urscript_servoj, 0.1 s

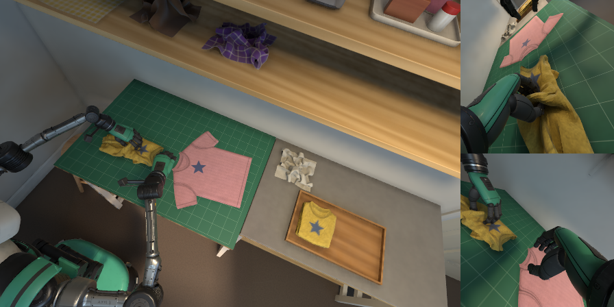R joints 116 78 -74 107 84 -54 16, 633 -301 126, 32 11 -94, 90 29 33, 40, tips 15 20 124, 21 75 125, 4 74 125, -13 75 122, -27 77 109. L joints 109 5 -69 45 98 -72 -40, 690 -69 18, 1 -3 -100, -22 97 -3, 27, tips 17 -35 122, 20 -75 125, 4 -80 124, -13 -83 122, -27 -84 110. Torso joints 79. Base. Camera 325 -625 1007, 48 9 -87, 39 -91 12
servoj([2.0236, 1.3544, -1.2842, 1.8755, 1.4621, -0.9486, 0.2724]) # right
rq_move(149) # right
set_thumb([0.015, 0.020, 0.124]) # right
set_index([0.021, 0.075, 0.125]) # right
set_middle([0.004, 0.074, 0.125]) # right
set_ring([-0.013, 0.075, 0.122]) # right
set_little([-0.027, 0.077, 0.109]) # right
servoj([1.9053, 0.0805, -1.2021, 0.7787, 1.7086, -1.2631, -0.7065]) # left
rq_move(182) # left
set_thumb([0.017, -0.035, 0.122]) # left
set_index([0.020, -0.075, 0.125]) # left
set_middle([0.004, -0.080, 0.124]) # left
set_ring([-0.013, -0.083, 0.122]) # left
set_little([-0.027, -0.084, 0.110]) # left
set_torso([0.079])
set_base([0.000, 0.000, 0.0000])

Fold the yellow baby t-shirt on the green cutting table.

servoj([2.0243, 1.3529, -1.2838, 1.8739, 1.4621, -0.9495, 0.2720]) # right
rq_move(148) # right
set_thumb([0.015, 0.019, 0.124]) # right
set_middle([0.004, 0.075, 0.125]) # right
servoj([1.9017, 0.0893, -1.2055, 0.7885, 1.7045, -1.2685, -0.7041]) # left
rq_move(133) # left
set_thumb([0.015, -0.016, 0.125]) # left
set_index([0.021, -0.079, 0.126]) # left
set_middle([0.004, -0.081, 0.125]) # left
set_ring([-0.013, -0.082, 0.122]) # left
set_little([-0.027, -0.083, 0.110]) # left
